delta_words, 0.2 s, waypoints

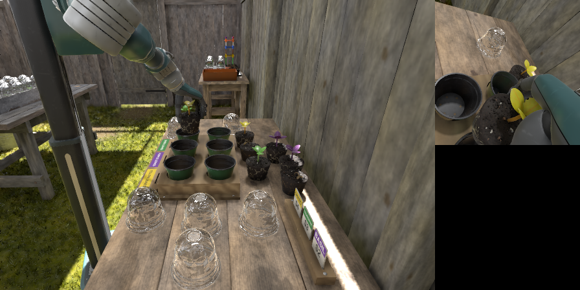R -108 286 856, -1 100 2, 72 -1 69, 69, tips 15 5 124, 21 90 125, 4 89 125, -12 84 121, -28 86 109. Base. Camera 470, 0 43 90, 100 1 0

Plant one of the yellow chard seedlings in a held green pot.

R left 6 up 6 near 58 cw 3 close 15t501505500i500495500m500500500r500501500 B500500500
